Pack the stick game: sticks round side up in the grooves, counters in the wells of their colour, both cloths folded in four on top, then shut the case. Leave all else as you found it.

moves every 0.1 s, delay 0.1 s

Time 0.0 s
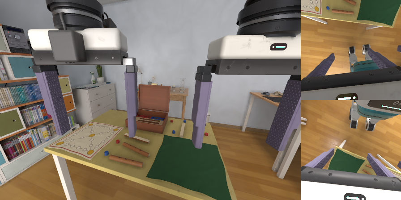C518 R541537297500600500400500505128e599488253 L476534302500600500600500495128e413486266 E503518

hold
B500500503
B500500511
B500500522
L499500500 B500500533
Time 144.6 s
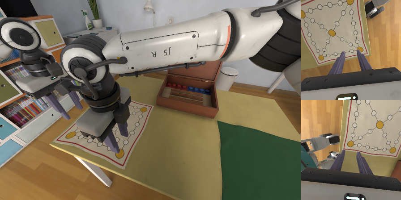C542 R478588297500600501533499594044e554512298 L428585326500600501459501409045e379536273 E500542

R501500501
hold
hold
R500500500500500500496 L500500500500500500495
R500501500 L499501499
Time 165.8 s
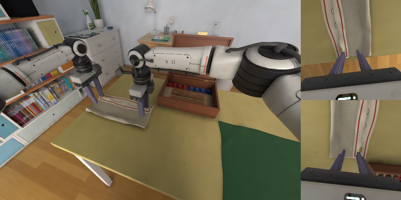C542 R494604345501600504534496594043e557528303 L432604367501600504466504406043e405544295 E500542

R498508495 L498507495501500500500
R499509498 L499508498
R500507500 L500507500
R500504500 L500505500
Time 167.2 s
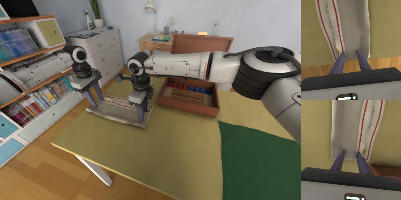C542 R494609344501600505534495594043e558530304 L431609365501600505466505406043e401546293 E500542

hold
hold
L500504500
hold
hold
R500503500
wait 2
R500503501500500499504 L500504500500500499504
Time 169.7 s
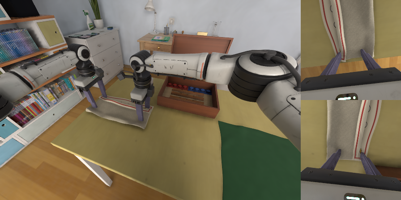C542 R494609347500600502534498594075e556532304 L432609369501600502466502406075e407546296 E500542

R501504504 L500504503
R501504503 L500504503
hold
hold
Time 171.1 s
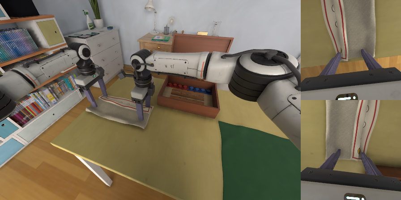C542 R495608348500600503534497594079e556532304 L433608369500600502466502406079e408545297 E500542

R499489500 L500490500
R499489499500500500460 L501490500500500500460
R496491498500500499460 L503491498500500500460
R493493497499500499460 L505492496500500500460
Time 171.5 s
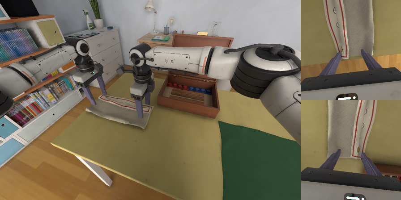C542 R494603348500600503534497594079e556529303 L433604369500600502466502406079e408544297 E500542

R490496496 L505494494
R489498496 L506497493
R489498497500500500460 L507498493499501499460
R489498496500500500476 L507499493499501499477
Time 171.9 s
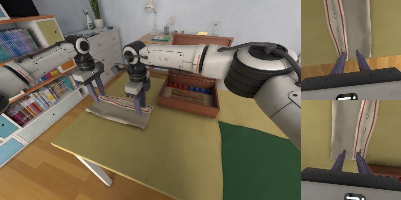C542 R490602346501600502534497594039e552528303 L435602367501600503466503406029e406543296 E500542

R490500496 L507501493
R490502497 L506504493
R493507497 L504507495
R496510498 L502510498
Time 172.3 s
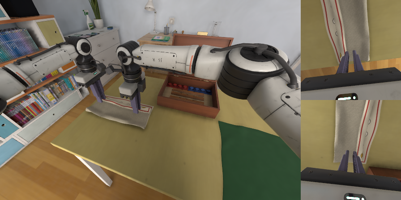C542 R486602344501600502534498594016e548529302 L438602364501600502465502406016e405544295 E500542

R498511499 L501510500
R499510500 L500510500
R500508500 L500508500
R500507500 L500506500
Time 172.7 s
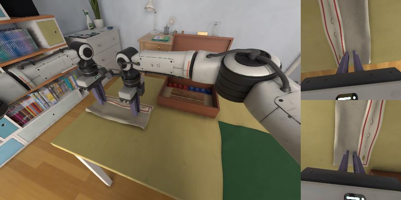C542 R485606344501600502534497594016e547531302 L439607363501600502465502406016e405546295 E500542

R500505500 L500504500
R500503500 L500503500
hold
hold
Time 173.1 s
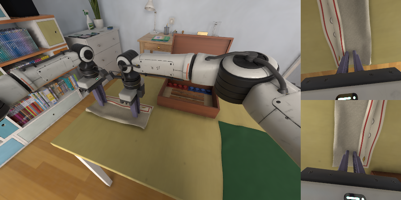C542 R485608344501600502534498594016e547532303 L439608363501600502465502406016e405547295 E500542

hold
R501502500 L500501500
R501504500 L500503500
R500506500499500500500 L500505500
R499507500 L500505500499500501500
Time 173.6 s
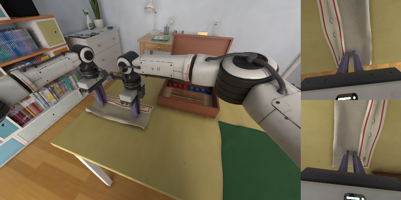C542 R485609344501600502534498594016e548533303 L439609363501600502465502406016e405547295 E500542

R500507500 L500505500
hold
L500506500
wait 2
R499506500
R500506501500500500504 L500506501500500500504
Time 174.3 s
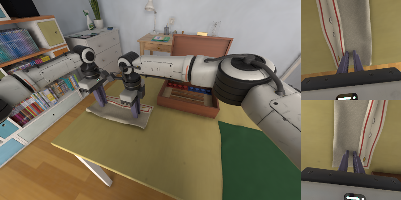C542 R485610345501600501534498594016e547533303 L439610364500600501465501406016e406548296 E500542

R500506502
R500506502500500500508 L501506502500500499508
R501506503 L500506502
R501506504500501499511 L500506502499500500504
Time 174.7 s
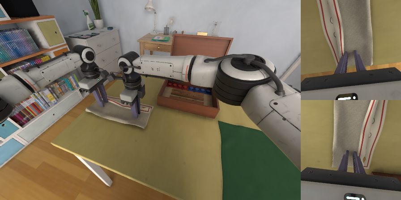C542 R485610345500600502534498594023e547533303 L439609364501600502466502406024e406548296 E500542

L501506503
R500506502500500500505 L500506502500500500505
R501506503 L501506503
R501506502500500500504 L500506502500500500504
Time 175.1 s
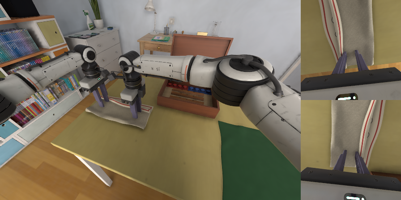C542 R485610346500600501534499594032e546534303 L439609365501600501465501406032e407547297 E500542

R501506503 L500506503
R501506503500500499504 L500506502500500500504
L500506503
R501506503500500500504 L500506503500500500505
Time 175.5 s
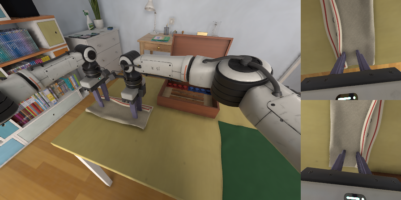C542 R486610347501600501534499594040e546534303 L439610366501600501466501406040e408547297 E500542

L501506503
R501506503501500499504 L500507503500500500504
R501506504501500499500 L500506503
R501506503500500499504 L500506503500500500504
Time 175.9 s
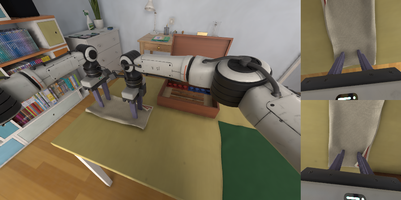C542 R486610348501600501534499594048e546534303 L440610367501600500465501406048e410547298 E500542

R501505504 L501506504
hold
R501505502501500500500
hold
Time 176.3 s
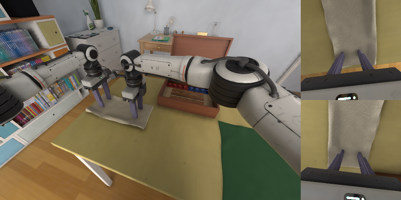C542 R486610348500600501534499594052e545534303 L440610368501600501465501406051e411547298 E500542

hold
R501502502 L500503501
R501498502 L500499501
R501490502 L500492501
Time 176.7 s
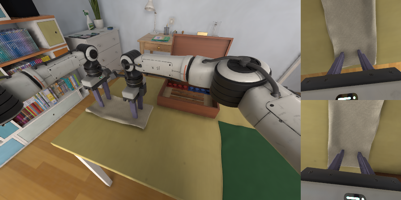C542 R486609348501600501534499594052e546534303 L440609367501600500465501406051e411547298 E500542

R500482501 L500484501501499500490
R500474499 L499480500501495500474
R502470498500498500500 L498483500500491500500
R510472496500493500500 L498490500500487500500
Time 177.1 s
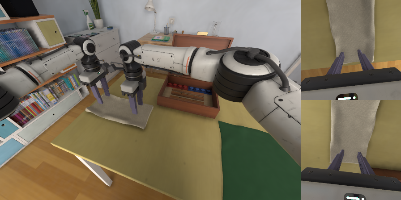C542 R487600348501600501534499594052e546530302 L440603368501600501470501405049e410544298 E500542

R517477492500488500500 L498496500500485500500
R521485489500486500500 L497499500500485500500
R523492488499484500500 L497500500500484500500
R524495488499484500500 L497500500500484500500
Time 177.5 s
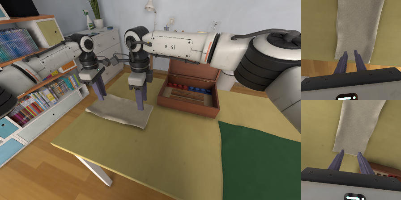C542 R494592344500600502516498599052e556524302 L439601368500600501492501400026e410543298 E500542

R524495488499484499500 L497499500499484500500
R523495488499483499500 L497498500499484500500
R523495488499484500500 L497498500500485500500
R524495488499484500500 L497499500500485500500e497496498
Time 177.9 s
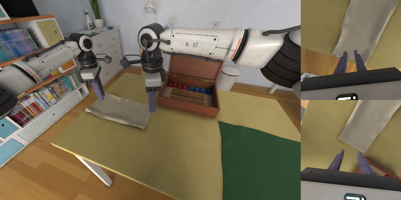C542 R505589339500600501491499600052e569522302 L437600368500600501517501401026e410544298 E500542

R524495488499484500500 L497500500500484500500
R524496488500484500500 L497499500500484500500
R524496488500484500500 L496500500500485500500
R527497487499484499500 L497499500500485500500
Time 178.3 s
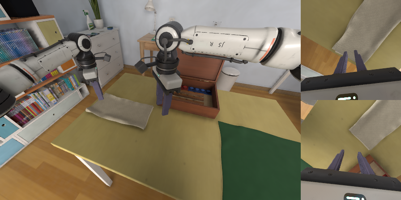C542 R515588334499600502467498594052e581521300 L436600368500600501540501408026e409543298 E500542

R530498487499484499500 L497499500500484500500
R533500486499484500500 L497499500500484500500
R534501486500484500500 L497499500500485500500
R535502485500483499500e532503483 L497499500500485500500
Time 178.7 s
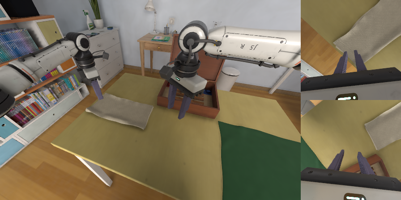C542 R529587328499600501444499583052e595522295 L435600368500600501561501420026e409543297 E500542

R535502485499483499500e531502481 L497499500500484500500
R535502485499484500500e529504480 L497499500500484500500
R535502486499484500500e530507478 L497500500500484500500
R535502486499484499500e528506477 L496503499500485500500
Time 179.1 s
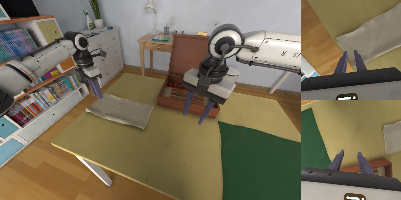C542 R546588321499600501423499564052e612524284 L433599368500600501580501440026e408543297 E500542

R534502485500484499500 L496507499500485500500
R533502486500485500500 L497509499500485500500
R531502488499486500500 L497509499500486500500
R526502490499488499500 L497510499500489500500
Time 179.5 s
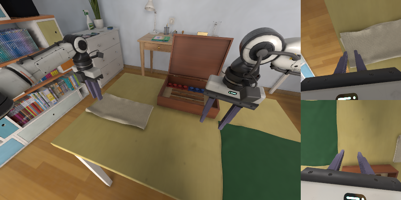C542 R559588315499600501412498547052e621527275 L432602367500600501590501457026e407545297 E500542

R520501492500491499500 L498510499500492500500
R513501494500494499500 L499509500
R508501496500496500500 L500507500
R504500499 L500505500
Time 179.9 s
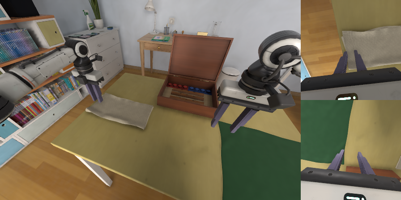C542 R567589312499600501406499535052e627529268 L431606367499600501594501466026e407547296 E500542

hold
R500500500
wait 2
L500501500
L500504500
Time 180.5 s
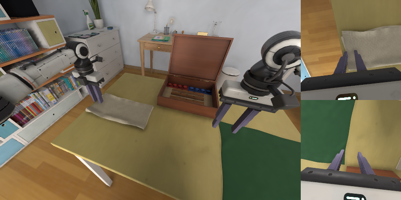C542 R567589312499600501406499534052e628530266 L431607367499600501594501466026e407548296 E500542

L499505500499499499500
L499504501
hold
L500501500
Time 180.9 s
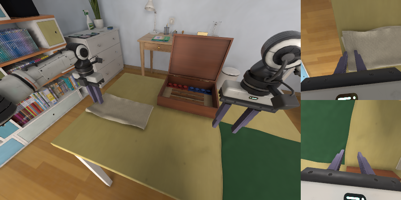C542 R567589312499600501406499534052e628530266 L431609367500600500594499467026e407548296 E500542

hold
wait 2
L500502500
L500503500
L500504500
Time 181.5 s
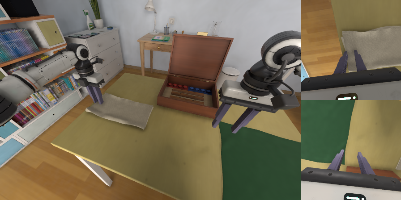C542 R567589312499600501406499534052e628530266 L431609367500600500594500467026e407549296 E500542

L500504500
L500505500
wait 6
L500505500500500500495
hold
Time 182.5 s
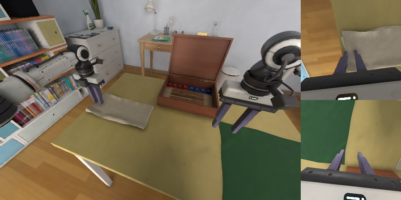C542 R567589312499600501406499534052e628530267 L431610367500600500594500467026e407549296 E500542

hold
hold
hold
hold
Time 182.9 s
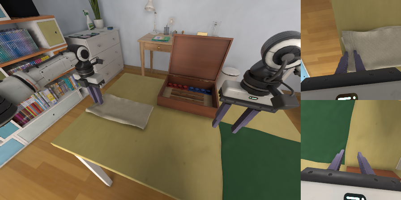C542 R567589312499600501406499534052e628530267 L431610367500600500594500467021e407549296 E500542

L501505499499500500496
hold
hold
hold
L500505499499501499494
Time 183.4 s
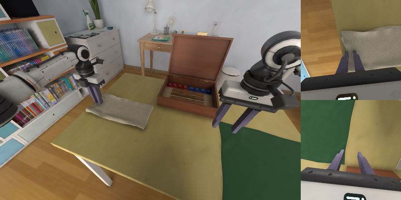C542 R567589312499600501406499534052e628530267 L431610367499600500594501467018e407549296 E500542

hold
L501505499
hold
L501505499500500500493
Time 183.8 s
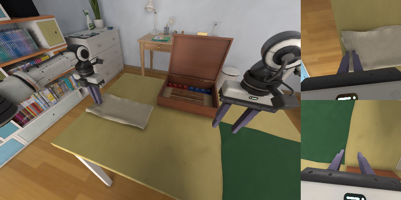C542 R567589312499600501406499534052e628530267 L431610367500600500594500466013e407549296 E500542

L501505499500500500493
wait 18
L500506499
hold
L500505499
hold
hold
hold
hold
hold
hold
hold
hold
L500506499
hold
L500505499
hold
hold
hold
hold
hold
hold
L500506499
hold
L500505499
hold
hold
hold
hold
hold
hold
L500506499
hold
L500505499
hold
hold
L500499500
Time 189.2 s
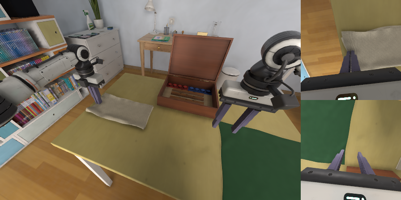C542 R567589312499600501406499534052e628530267 L431610367500600501594500466004e407549296 E500542

L501498499
L502496499499500500495
L501493499
L501491500
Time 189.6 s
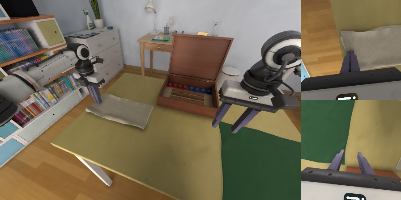C542 R567589312499600501406499534052e628530266 L431608367500600499594500466003e408549296 E500542

L501493500
L500496500
L500499500
hold
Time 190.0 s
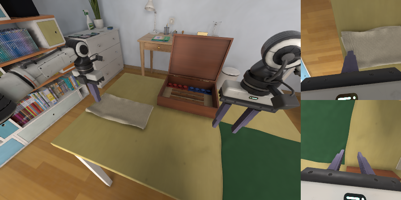C542 R567589312499600501406499534052e628530266 L431606367500600499594500466000e408547296 E500542

R500500500 L500500500500500500540
L500500500500500500540
L501500500500500500540
L502500499500500500540
L503501499500500500538
L503502499
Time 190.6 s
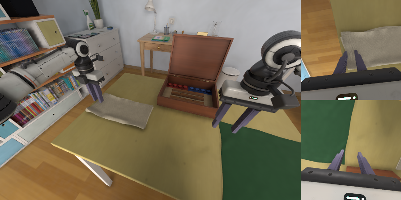C542 R567589312499600501406499534052e628530266 L432606367500600499594500466038e408547297 E500542

L504502499
L504503498501500500500
L503504499
L501504500
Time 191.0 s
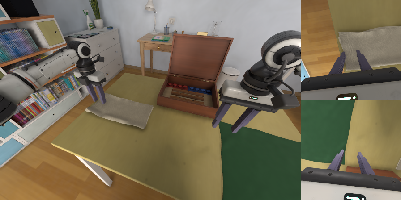C542 R567589312499600501406499534052e628530266 L434607366500600500594500466044e407548296 E500542

L500504500
L500504500
L500503500
L501502500
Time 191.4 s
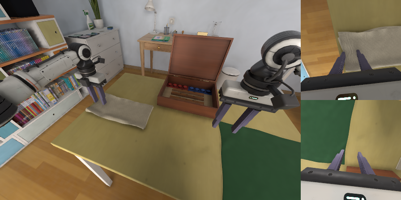C542 R567589312499600501406499534052e628530266 L434608366500600500594500466044e407549296 E500542

hold
L500501500
hold
hold
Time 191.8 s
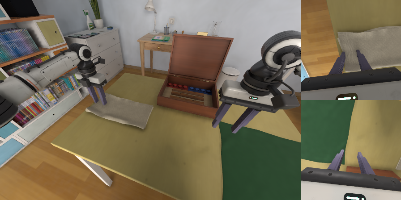C542 R567589312499600501406499534052e628530266 L434609366500600500594500466044e407549296 E500542

hold
L500501499
L500502500
L500502500
L500502500
L500502500
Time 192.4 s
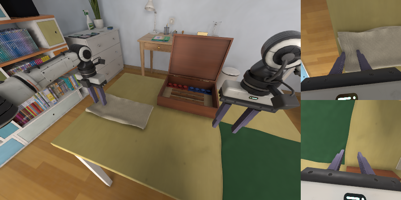C542 R567589312499600501406499534052e628530266 L434610366500600500594500466044e407550296 E500542

L500503500
hold
L500504500
hold
hold
L500504500499500500494
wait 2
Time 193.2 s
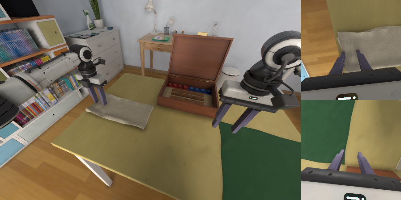C542 R567589312499600501406499534052e628530267 L434610366499600500594501466044e407550296 E500542

hold
hold
hold
L500504500500500499495
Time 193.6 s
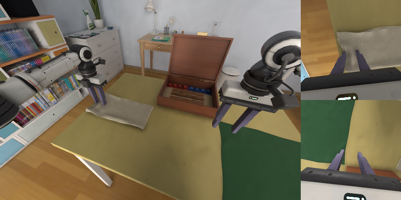C542 R567589312499600501406499534052e628530267 L434610366499600500594501466038e408550296 E500542

hold
L501504499500500500494
hold
hold
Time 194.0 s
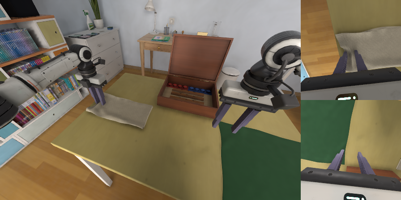C542 R567589312499600501406499534052e628530267 L434610366499600501594501466028e407550296 E500542

L500505499
L500504499499500499495
hold
L500504499499500500494
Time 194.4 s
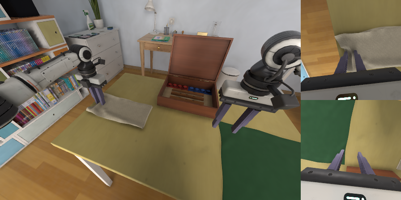C542 R567589312499600501406499534052e628530267 L434610366500600501594500466024e407550296 E500542

hold
hold
L501505499
L501505499499500499494
hold
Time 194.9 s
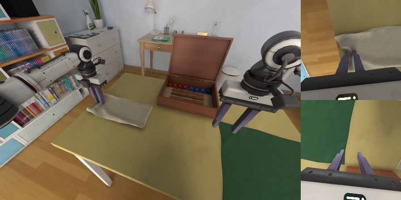C542 R567589312499600501406499534052e628530267 L434610366499600501594501466018e407550296 E500542

L501504499500500500493
L501505499500501500493
hold
hold
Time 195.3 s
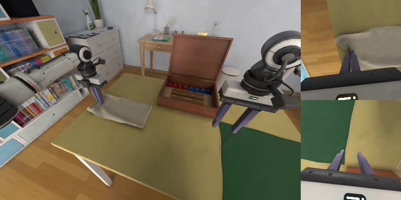C542 R567589312499600501406499534052e628530267 L434610366500600501594501466004e407550296 E500542

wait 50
L500501500
L501501499
L502498499
L503493499500499501500
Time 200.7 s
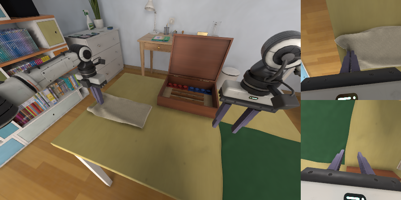C542 R567589312499600501406499534052e628530266 L434609366500600500594500466003e407550296 E500542

L505488499500499501495
L506484498500500501500
L507483497
L508483497500500501500
